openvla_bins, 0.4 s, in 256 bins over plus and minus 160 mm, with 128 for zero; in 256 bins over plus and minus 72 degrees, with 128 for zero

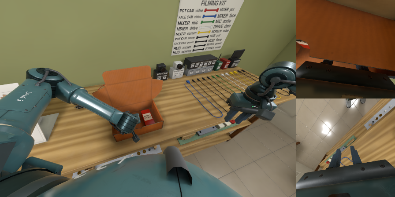R 352 88 410, 0 72 69, -97 -16 17, 30. L -115 120 563, -20 15 97, -95 20 -23, 54. Base. Head 12 44. Camera 511, 0 -72 -70

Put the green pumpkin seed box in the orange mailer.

128 128 128 128 128 128 69 128 132 132 128 128 128 152 128 128 128 128 128
